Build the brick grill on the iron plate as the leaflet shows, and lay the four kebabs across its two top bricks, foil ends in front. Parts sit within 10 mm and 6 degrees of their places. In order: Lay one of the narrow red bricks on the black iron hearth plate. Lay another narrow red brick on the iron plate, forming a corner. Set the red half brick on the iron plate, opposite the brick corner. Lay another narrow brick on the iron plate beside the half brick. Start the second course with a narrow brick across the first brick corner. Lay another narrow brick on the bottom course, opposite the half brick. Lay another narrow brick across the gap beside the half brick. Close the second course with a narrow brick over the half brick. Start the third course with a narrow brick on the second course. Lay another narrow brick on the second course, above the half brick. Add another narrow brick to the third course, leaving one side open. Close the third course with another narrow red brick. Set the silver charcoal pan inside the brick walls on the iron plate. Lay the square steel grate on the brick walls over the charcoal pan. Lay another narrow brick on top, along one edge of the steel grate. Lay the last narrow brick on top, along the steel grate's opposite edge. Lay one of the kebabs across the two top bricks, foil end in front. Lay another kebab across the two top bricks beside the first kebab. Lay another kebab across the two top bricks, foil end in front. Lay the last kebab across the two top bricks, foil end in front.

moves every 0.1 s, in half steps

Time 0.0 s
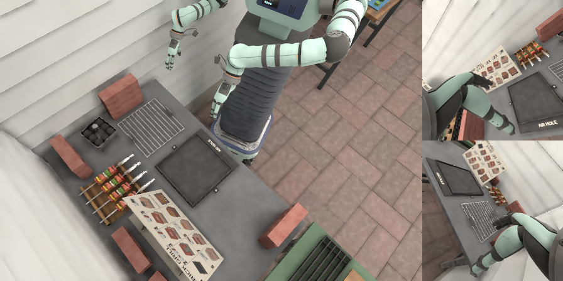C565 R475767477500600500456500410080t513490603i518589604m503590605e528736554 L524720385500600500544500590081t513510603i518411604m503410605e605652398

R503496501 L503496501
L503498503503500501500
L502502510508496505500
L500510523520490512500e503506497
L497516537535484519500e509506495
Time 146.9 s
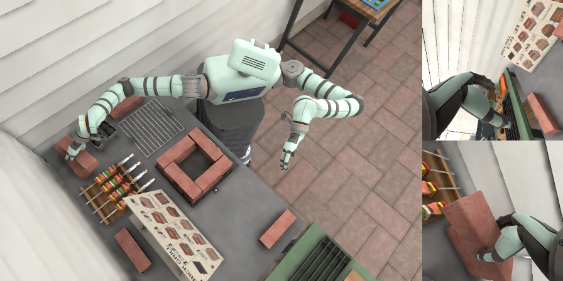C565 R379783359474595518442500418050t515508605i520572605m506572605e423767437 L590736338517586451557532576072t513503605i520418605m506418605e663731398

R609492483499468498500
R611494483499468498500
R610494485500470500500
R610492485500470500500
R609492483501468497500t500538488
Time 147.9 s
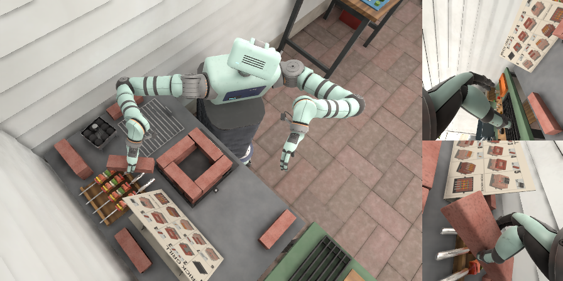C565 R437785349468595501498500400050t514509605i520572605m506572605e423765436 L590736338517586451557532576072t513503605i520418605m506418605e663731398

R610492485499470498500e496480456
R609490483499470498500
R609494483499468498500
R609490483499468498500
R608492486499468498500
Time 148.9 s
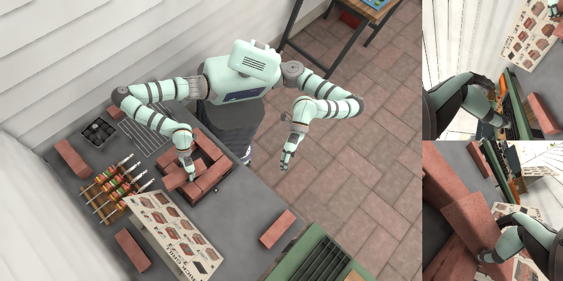C565 R496786339473595483554501416050t513509604i520572605m506572605e431735402 L590736337517586451557532576072t513503605i520418605m506418605e663731398

R599492485499470498500
R581490488497476499500
R558490495497484499500
R532490499499492498500
hold
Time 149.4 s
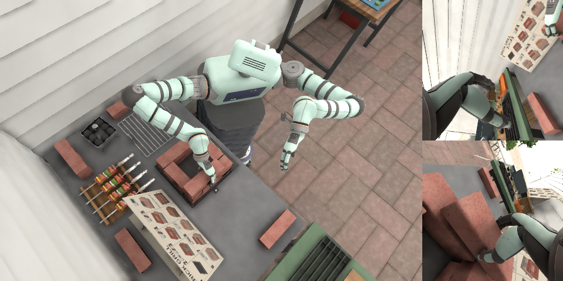C565 R514786336476595479568501427050t513509604i520572605m506572605e446717392 L590736338517586451557532576072t513503605i520418605m506418605e663731398

hold
hold
R503500503496500501500
R504512505
R504514505498498501500
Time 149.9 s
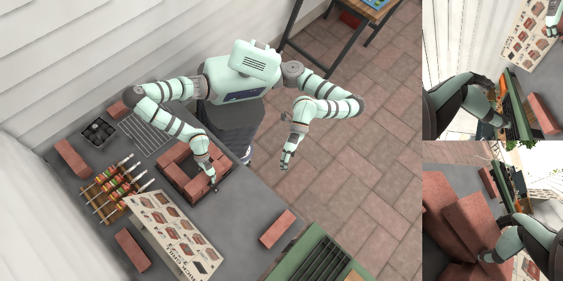C565 R514788336476594477569500427050t513509604i520572606m506572605e447717391 L590736338517586451557532576072t513503605i520418605m506418605e663731398

R503508503
R501502504498500501500
hold
hold
hold
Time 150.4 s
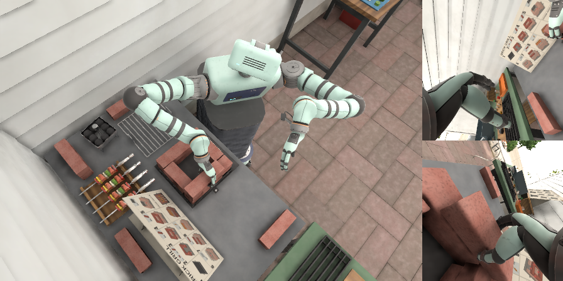C565 R514790336476594477569500428050t512509604i520572605m506572606e447717390 L590736338517586451557532576072t513503605i520418605m506418605e663731398

R501498502t502529494i498485499m499484497
R501496502t501510499i499495500m500494499
Rt500499500i500501500m500501500
R501494502t500499500i500501500m500501500 L502500499501498502500
R501490502t500499500i500502500m500502500 L503518486503488507500
R501486504t500498500i500502500m500502500 L507542469504478516500
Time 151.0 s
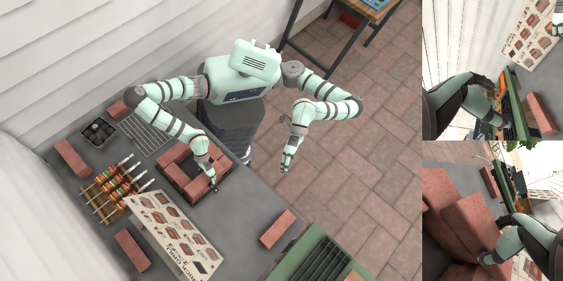C565 R514789336476594476569499428056t512506604i520575606m507575606e447717390 L590739335517587454550533580072t513503605i520418605m506418605e662732397

R501468502t500494500i500505500m500505500 L510564453507468523500
R501448502t500489500i500510500m499510500 L511578440509458529500
R501428502i500510500 L510584436510456531500
R501416504t500495500i500505500m499505500 L510584438509456529500
R503426503i500499500m500499500 L512584437509454529500
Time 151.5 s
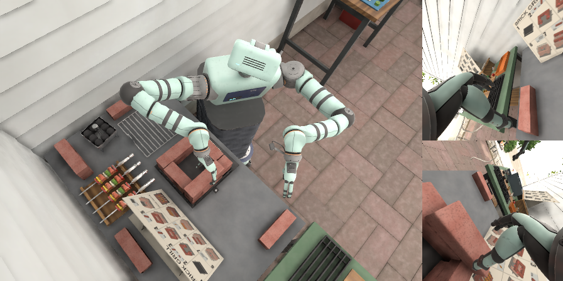C565 R514773336476594476569499428076t512496604i520585606m506584606e444717395 L593762318508594467506532594072t513503605i520418605m506418605e657743390

R503448503i500497500m500498499 L514584437510454531500
R503472501t501501500i500497499 L513586435510456531500
L512586436510456531500
L512586437509456529500
L512584437509454529500
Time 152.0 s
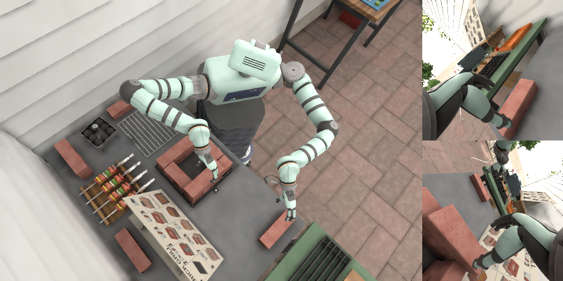C565 R514768336476594476569499428072t513497604i520581605m506582605e444716396 L596787300492597477459517590072t513503605i520418605m506418605e646757384

L512584437507454529500
L511580440507458529500
L510564453507466523500
L507542469504476516500
L505520485501488508500
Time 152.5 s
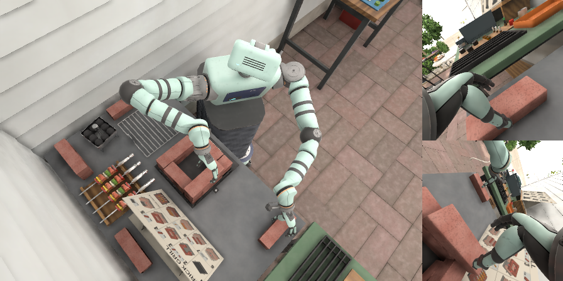C565 R514768336476594476569499428072t513497604i520581605m506582605e444716396 L597805287478595480431500573072t513503605i520418605m506418605e630765379

L504502499499496503500
L501496504
hold
hold
hold
R501498502 L499494503
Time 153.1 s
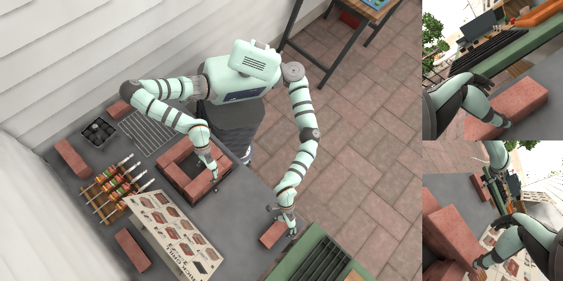C565 R514768336476594476569499428072t513497604i520581605m506582605e444716396 L597805287478595479431500572072t513503605i520418605m506418605e629765379

hold
hold
hold
L501522504e492504501
L502546506t500497500i500503500m500503500
L502548506t500492500i500508500m500508500
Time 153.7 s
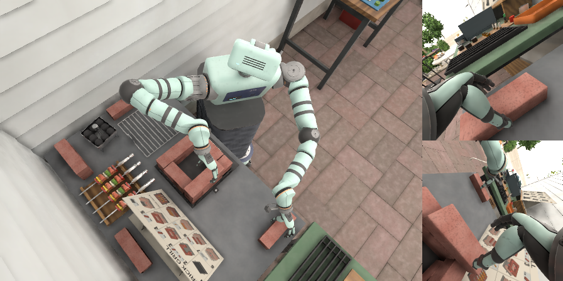C565 R514768336476594476569499428072t513497604i520581605m506582605e444715396 L597810287478595479431500572071t513503605i520419605m506419605e628767379

L503542503t500488500i500512500m500512500
L501520502t500489500i500511500m500512500
L500504504t500493500i500510500m500510500
Lt501491500i499502500m500502499
Lt501476498i499509500m499509498
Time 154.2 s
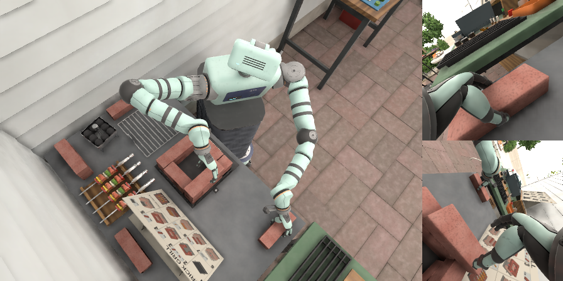C565 R514768336476594476569499428072t513497604i520581605m506582605e444716396 L597816287478595479431500572053t513495605i520429606m506429605e627770380

Lt503462492i498516498m499515496
Lt503463491i498517498m499517496
Lt503462490i498520497m500519495
Li499521497m500520495
hold
hold
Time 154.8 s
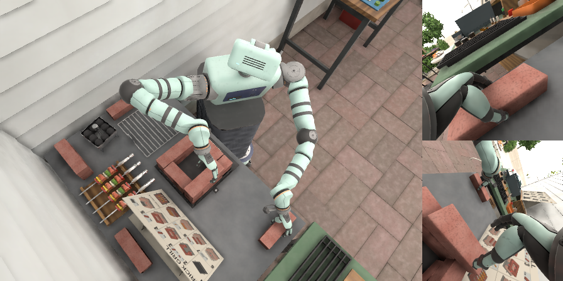C565 R514768336476594476569499428072t513497604i520581605m506582605e444715396 L597816287478595479431500572051t513492605i521429606m506429605e627770380

R501470502 L501472504
R501440502 L495446508498502501500
R502414506 L479426528498514501500
R503398507 L464416552500526500500
R503390507e511480506 L452422566498534501500e542478508
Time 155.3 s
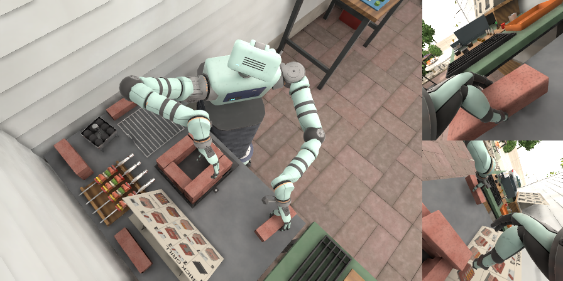C565 R514749335476594476569499428072t513497604i520581605m506582605e445713399 L591802294475595482441500580051t512492605i521429606m506429605e634766381

R502396506e515478505 L446436570498538501500e535482508
R501420502e517480504 L440444572500540500500e526484505
R501444502e511486502 L440446572502540499500e519484504
R501470502 L440444572502540499500e511482502
L440442572501540502500e506478500
